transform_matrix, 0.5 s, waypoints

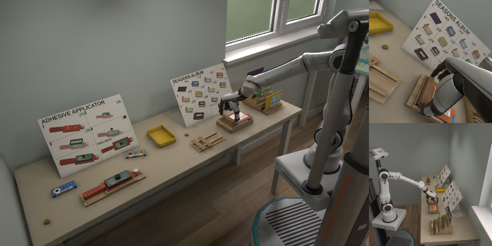R 503 295 69, 3 -1 -100, 96 29 3, 69, tips 22 5 177, 21 128 178, 9 64 89, -14 60 80, -31 59 72. Base. Camera -716 944 924, 80 -25 -54, -32 -95 -4
matrix: -0.292 0.956 0.029 0.503 0.956 0.292 -0.006 0.295 -0.014 0.026 -1.000 0.069; gripper: 0.069; thumb: 0.022 0.005 0.177; index: 0.021 0.128 0.178; middle: 0.009 0.064 0.089; ring: -0.014 0.060 0.080; little: -0.031 0.059 0.072
base: 0.000 0.000 0.000

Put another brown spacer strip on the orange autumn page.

matrix: -0.291 0.956 0.024 0.503 0.957 0.291 0.008 0.295 0.001 0.025 -1.000 0.058; gripper: 0.053; thumb: 0.021 0.009 0.177; index: 0.021 0.124 0.178; middle: 0.009 0.064 0.090; ring: -0.015 0.060 0.080; little: -0.030 0.059 0.073
